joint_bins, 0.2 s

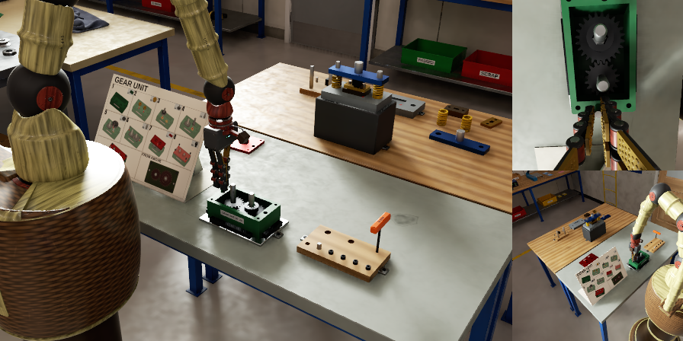R joints 12 17 48 97 0 17 -106, 481 -95 100, 1 0 -100, -100 -7 -1, 9. Torso joints 418. Base. Camera -575 -1124 981, 66 56 -50, 65 -76 0

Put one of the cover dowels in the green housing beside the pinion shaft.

128 131 129 126 128 126 128 1 128 128 128 128
